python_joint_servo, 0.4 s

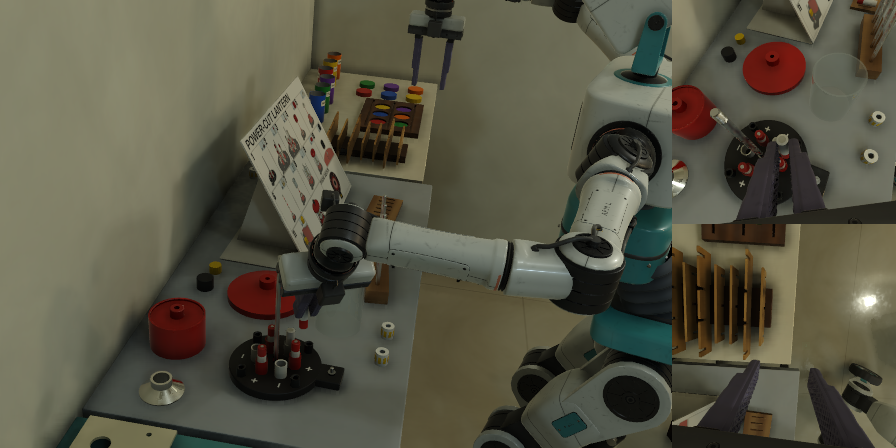R joints 120 29 -124 54 -58 91 92, 590 -303 239, 0 0 -100, -96 -27 0, 58. L joints 113 100 -109 81 -64 77 -64, 402 566 132, 41 -38 -83, -67 -74 0, 13. Torso joints 289. Base. Camera -83 1420 819, 41 -78 -48, -87 -50 7
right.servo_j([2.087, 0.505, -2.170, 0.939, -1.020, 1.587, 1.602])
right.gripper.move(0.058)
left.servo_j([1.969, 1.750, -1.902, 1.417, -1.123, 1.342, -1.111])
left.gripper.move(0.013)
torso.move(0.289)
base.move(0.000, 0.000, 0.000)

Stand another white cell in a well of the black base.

right.servo_j([2.087, 0.505, -2.170, 0.940, -1.020, 1.586, 1.602])
left.servo_j([1.992, 1.811, -2.076, 1.297, -0.938, 1.124, -1.240])
left.gripper.move(0.000)
